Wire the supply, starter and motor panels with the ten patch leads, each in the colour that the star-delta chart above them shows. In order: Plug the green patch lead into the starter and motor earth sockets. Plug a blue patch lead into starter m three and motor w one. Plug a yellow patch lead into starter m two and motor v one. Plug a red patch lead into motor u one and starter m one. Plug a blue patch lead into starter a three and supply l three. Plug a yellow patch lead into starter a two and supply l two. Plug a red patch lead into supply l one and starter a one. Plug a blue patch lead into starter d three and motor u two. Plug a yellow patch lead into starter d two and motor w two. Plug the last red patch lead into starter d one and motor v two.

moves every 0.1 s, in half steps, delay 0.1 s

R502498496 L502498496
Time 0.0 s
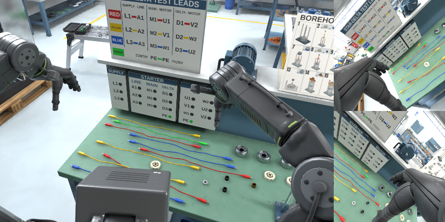C538 R542620404500600500531500595080t513490603i518589604m503590605r489590602l476588586e568586314 L432603399500600500469500405081t513510603i518411604m503410605r489410602l476412586e390589318

Lm500501500
Li498500500m500516499r500509501l500502501
Li497500500m500537488r500536496l502520506
Li496500500m501547468r502554473l505545497
Li497500500m502536463r502545457l506552473
Lm501516473r502521461l504534460
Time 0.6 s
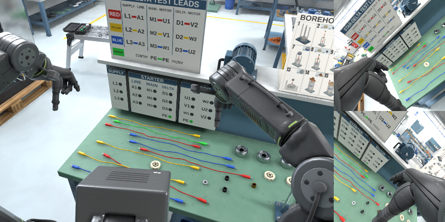C538 R542620404500600500531500595080t513490603i518589604m503590605r489590602l476588586e568586314 L432603399500600500469500405065t513510603i514411604m504455585r490457588l479445589e390589318

Li499500500m501504488
Lm500502494l500500488
Lm500501496r500500498l501500497
Rm500499500 Lm500500497r500500498l501500498
Ri498500500m500484499r500491501l500498501
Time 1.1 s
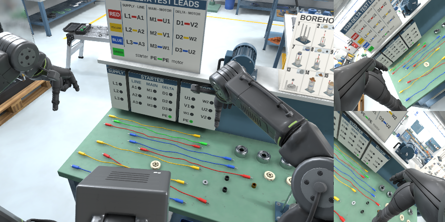C538 R542620404500600500531500595080t513490603i518589604m503590605r489590602l476588586e568586314 L432603399500600500469500405061t513511603i513411604m505464563r491467558l482468552e390589318

Ri496500500m500463488r500464495l502480506 Ll500500499
Ri496500500m501453468r502446473l505455497 Lr500500499l500500499
Ri497500500m502464463r502456456l506448473 Lr500499499
Rm502484473l504466460 Ll500499499
Rm501496488
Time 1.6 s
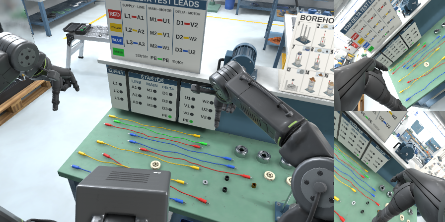C538 R542620404500600500531500595061t513490603i513589604m505539572r491534569l482535574e568586314 L432603399500600500469500405061t513511603i513411604m505463562r492466556l482468550e390589318

Rm500498494l500500488
Rm500499496r500500498l501500497
Rm500500497r500500498l501500498 B502503500
B508510500
Rr500500498l500500499 B516519500
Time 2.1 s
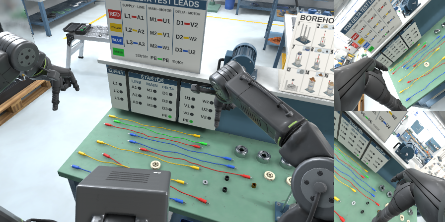C538 R542619405500600500531500595060t513489603i513589604m505536563r491533558l483532551e568586315 L432603399500600500469500405061t513511603i513411604m505463562r492466556l482467550e390589318

Rl500500499 B524528499
B531536499
R493502508l500501499 L493504508 B536543499
Rr500501499 B539547499
B540548499
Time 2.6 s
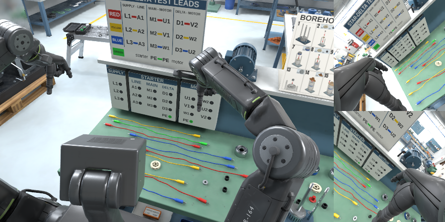C538 R529620426500600500532500595060t513489603i513589604m505537562r491533556l482533550e557586333 L419603421500600500468500405061t513511603i513411604m505463562r492466556l482467550e379589337

B540548500
B538546500
B535542499
B530535499
B523528499
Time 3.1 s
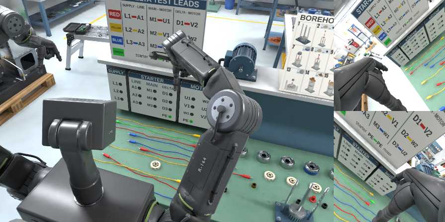C538 R512620454500600500532500595060t513489603i513589604m505537562r491534556l482533550e540586361 L402604449500600500468500405061t513511603i513411604m505463562r492466556l482467550e361589365

B516519500
B508509500
hold
hold
hold
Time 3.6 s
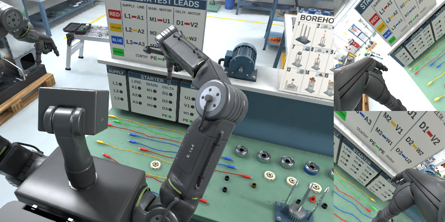C538 R508619460500600500532500595060t513489603i513589604m505537562r491534556l482533550e534586370 L398603456500600500468500405061t513511603i513411604m505463562r492466556l482467550e356589374

hold
hold
hold
hold
hold
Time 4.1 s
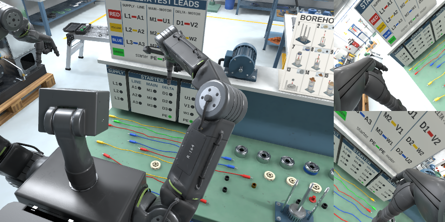C538 R508620461500600500532500595060t513489603i513589604m505537562r491534556l482533550e534586370 L398604456500600500468500405061t513511603i513411604m505463562r492466556l482467550e356589375

hold
R502490498e498490502 L502488498e500488502
R500474500e498476502 L500474500e500474502
R500456498e498460502 L500456498e502458502
R502440496e498452502 L502440496e504448504
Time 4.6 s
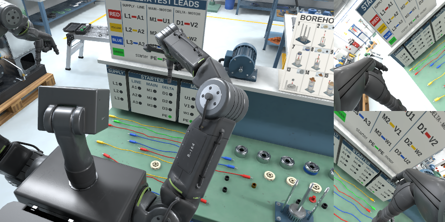C538 R508617461500600500532500595060t513489603i513589604m505537562r491534556l482533550e534585370 L398601456500600500468500405061t513511603i513411604m505463562r492466556l482467550e356588375

R502436494e498448502 L502434494e504444504
R502440496e498448502 L502438496e504444504
R502444498e500448504 L502444498e502446502
R502444498e500448502 L502446498e500446502
R502444498e500446502 L502446498e500446502
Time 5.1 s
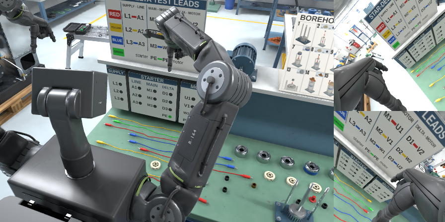C538 R508605461500600500532500595060t513489603i513589604m505537562r491534556l482533550e533574370 L398589456500600500468500405061t513511603i513411604m505463562r492466556l482467550e356577375

R502446496e500446502 L502446496e500446502
R502446496e500446502 L502446496e500446502
R502450496e500446502 L502450496e498446500
R502460496e502450502 L502460496e496450498
hold
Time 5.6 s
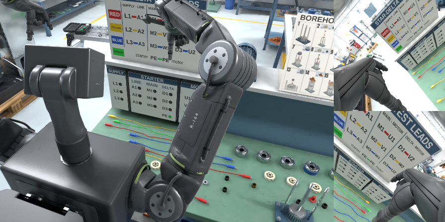C538 R508594461500600500532500595060t513489603i513589604m505537562r491534556l482533550e533563370 L398578456500600500468500405061t513511603i513411604m505463562r492466556l482467550e356566375

hold
hold
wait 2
L498502498
L490516505498500502500
L477538516494500504500e482518523
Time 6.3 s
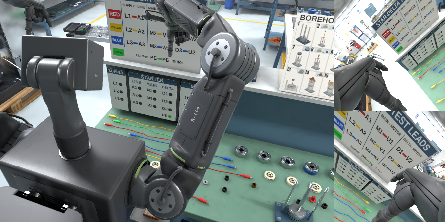C538 R508592461500600500532500595060t513489603i513589604m505537562r491534556l482533550e534559370 L398576456500600500468500405061t513511603i513411604m505463562r492466556l482467550e356562375

R500498498 L464566529493502509500e468532536
L452596537489504511500e457548549
L447626544487506513500e450564558
L443654546485508515500e444582564
L447682544483510517500e441602570
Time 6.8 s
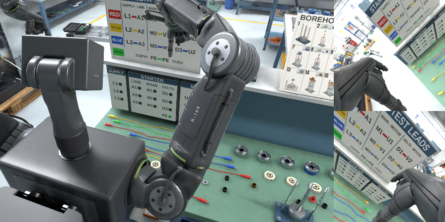C538 R508592461500600500532500595060t513489603i513589604m505537562r491534556l482533550e534559370 L390591462495600494467492406061t513511603i513411604m505463562r492466556l482467550e349569382

L454708537483514519500e441624572
L468732528483516519500e447644572
L485752515485518517500e454664565
L506760502489520515500e464686555
Re500500500 L530748494499526510500e479698540
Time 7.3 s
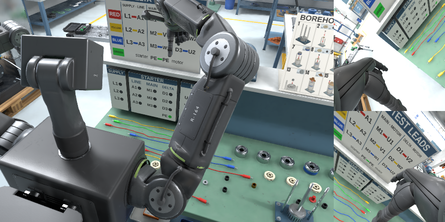C538 R508592461500600500532500595060t513489603i513589604m505537562r491534556l482533550e534559370 L381635470481597483460476411061t513511603i513411604m505463562r492466556l482467550e337595396

L550716499515532507500e494708522
L567680507528536504500e515712509
L581646516540538503500e536714498
L594618520546536503500e557710486
L603594517550530503500e578700475
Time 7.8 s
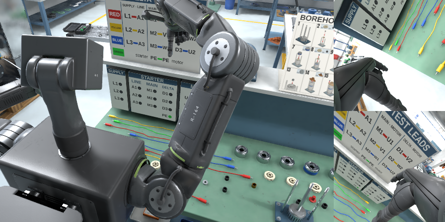C538 R508592461500600500532500595060t513489603i513589604m505537562r491534556l482533550e534559370 L389678472474596497443482420061t513511603i513411604m505463562r492466556l482467550e336637401

L607570513550524503500e594684465
L607548507550516505500e607666459
L600528501548510505500e617648454
L592510498546504505500e621626450
R502498496 L582498492542498505500e623606447
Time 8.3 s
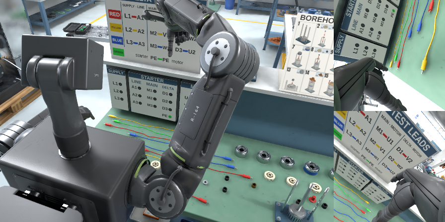C538 R508592461500600500532500595060t513489603i513589604m505537562r491534556l482533550e534559370 L411693476474591533430506429061t513511603i513411604m505463562r492466556l482467550e355674395

L570488491536494506500e619586450
L557482490530492506500e611568454
L545478489524490504500e597550459
L533480488520490505500e582538466
L523482488516492503500e566526471
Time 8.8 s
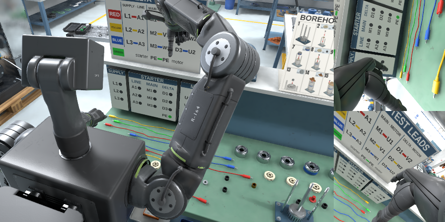C538 R508592461500600500532500595060t513489603i513589604m505537562r491534556l482533550e534558370 L424691476470579553432522430061t513511603i513411604m505463562r492466556l482467550e378692385

L515486491510494503500e549518481
L510490495
L504494498504498502500
hold
L500498498
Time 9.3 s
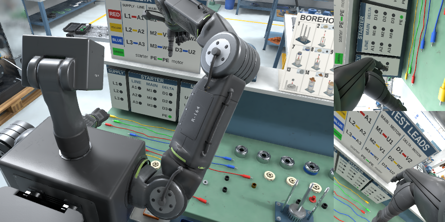C538 R508592461500600500532500595060t513489603i513589604m505537562r491534556l482533550e534559370 L428688475466574558434525429061t513511603i513411604m505463562r492466556l482467550e387695381

hold
hold
hold
hold
L500498496
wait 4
R498502498
R494510500498496498500
